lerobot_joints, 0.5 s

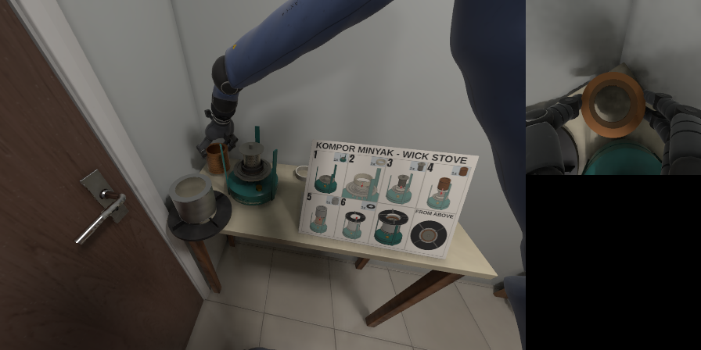R joints 127 -2 -124 98 -33 10 -124, 767 293 113, 29 35 -89, 77 -64 0, 91, tips 0 -58 176, 15 55 178, -15 56 178. Torso joints 510. Base. Head 8 40. Camera 140 10 535, 75 10 -65, 13 -99 0
{"j1.pos": 127.4, "j2.pos": -1.8, "j3.pos": -124.1, "j4.pos": 98.4, "j5.pos": -32.8, "j6.pos": 10.3, "j7.pos": -123.7, "grip.pos": 60, "thumb_x.pos": 0.0, "thumb_y.pos": -58.2, "thumb_z.pos": 176.5, "index_x.pos": 15.2, "index_y.pos": 55.1, "index_z.pos": 178.0, "middle_x.pos": -15.2, "middle_y.pos": 56.0, "middle_z.pos": 178.0, "t1.pos": 510.1, "forward.pos": 0.0, "left.pos": 0.0, "turn_left.pos": 0.0, "pan.pos": 7.7, "tilt.pos": 40.1}

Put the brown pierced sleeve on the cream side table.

{"j1.pos": 126.4, "j2.pos": -2.0, "j3.pos": -124.4, "j4.pos": 98.4, "j5.pos": -32.6, "j6.pos": 9.4, "j7.pos": -123.9, "grip.pos": 50, "thumb_x.pos": 0.0, "thumb_y.pos": -25.8, "thumb_z.pos": 171.7, "index_x.pos": 15.2, "index_y.pos": 29.7, "index_z.pos": 174.9, "middle_x.pos": -15.2, "middle_y.pos": 29.5, "middle_z.pos": 174.9, "t1.pos": 510.7, "forward.pos": 0.0, "left.pos": 0.0, "turn_left.pos": 0.0, "pan.pos": 7.7, "tilt.pos": 40.1}
